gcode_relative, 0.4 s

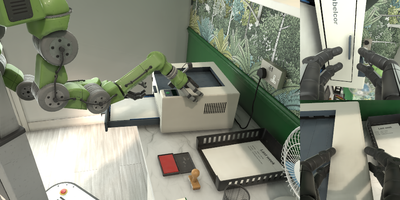R 577 -481 212, 48 -58 -66, -77 -64 0, 54, tips 19 -35 146, 18 36 147, -18 41 147, -18 -43 146. L 542 -203 159, 61 -79 -9, 6 -6 100, 29, tips 18 23 146, 18 -23 147, -18 -23 147, -18 22 146. Camera -368 -858 791, 70 47 -53, 56 -83 0

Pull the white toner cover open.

T1 G91 G1 X-0.1 Y-0.1 Z0.0 A0.0 B0.0 C0.0 S39.6
T2 G91 G1 X23.3 Y-28.5 Z-3.9 A0.4 B-0.2 C0.7 S29.3
